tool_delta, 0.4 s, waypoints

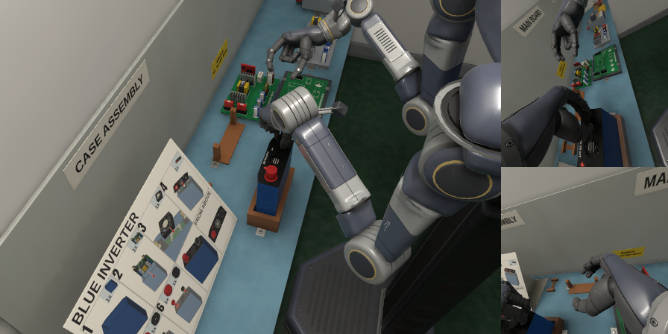R 96 697 862, -40 64 -65, -85 0 52, 50, tips 15 14 124, 24 79 125, 6 80 125, -10 40 66, -21 39 60. L 90 750 673, 0 100 0, 15 0 -99, 18, tips 15 -30 124, 23 -64 125, 6 -62 125, -10 -40 63, -21 -39 57. Base. Camera 950, 2 79 62, 100 -2 0

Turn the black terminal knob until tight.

R500500500500500500499t500500500i500500500r500500499l500500500 L500499501500500574485t502480493i499512496m500510496r500500496l500500497 B500500500
